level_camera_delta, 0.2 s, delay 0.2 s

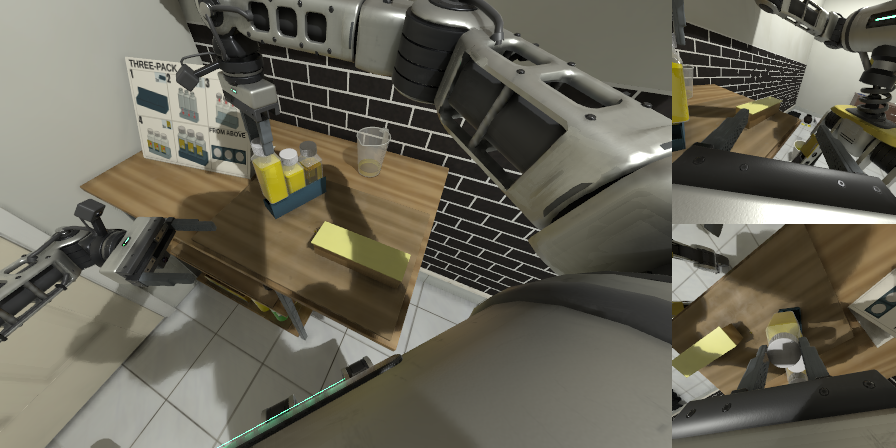R -156 270 422, -3 100 -2, -69 0 72, 41. L -243 342 208, 100 1 -2, -2 0 -100, 94. Base. Head -24 52. Camera 498, 0 79 61, 100 0 0

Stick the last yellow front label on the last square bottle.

R498500504500500500490 L500500500 B500500500 E500500
